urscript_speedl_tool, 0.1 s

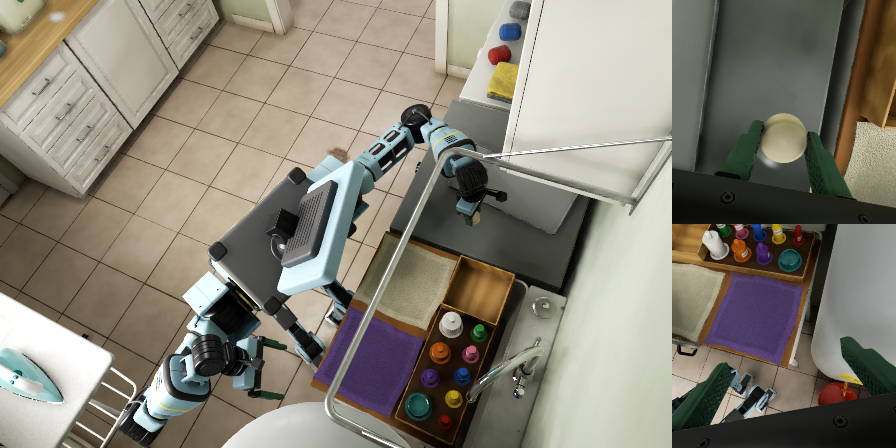R -344 1279 306, 58 82 0, 0 0 -100, 110. L 197 1469 806, 8 100 -5, -55 0 -83, 42. Base. Camera 1596, -14 87 48, 99 16 0

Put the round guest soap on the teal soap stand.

speedl(in_tool([0.000, 0.000, 0.000, 0.00, 0.00, 0.00]), a=5) # right
rq_move(0) # right
speedl(in_tool([0.024, 0.224, -0.024, 0.00, 0.00, 0.00]), a=5) # left
rq_move(162) # left
set_base([0.000, 0.000, 0.00])
